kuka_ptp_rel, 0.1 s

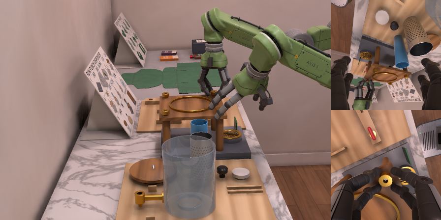R joints -14 27 41 47 64 -152 -89, 605 -65 175, 0 1 -100, -97 23 0, 17, tips 18 -17 147, 18 17 146, -18 17 147, -18 -17 147. L joints 29 -20 91 48 93 -142 -103, 513 273 242, 33 -47 -82, 82 57 0, 126, tips 18 74 146, 18 -74 147, -18 -74 147, -18 74 146. Torso joints 829. Base. Camera 483 1518 697, 18 -92 -35, -98 -17 -4

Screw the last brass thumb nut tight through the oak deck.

R: PTP_REL {A1 0.06, A2 0.88, A3 -1.90, A4 1.46, A5 1.49, A6 -1.67, A7 -11.18}
R: GRIP(17.7)
L: PTP_REL {A1 -0.01, A2 0.07, A3 0.05, A4 -0.10, A5 0.03, A6 -0.04, A7 0.06}
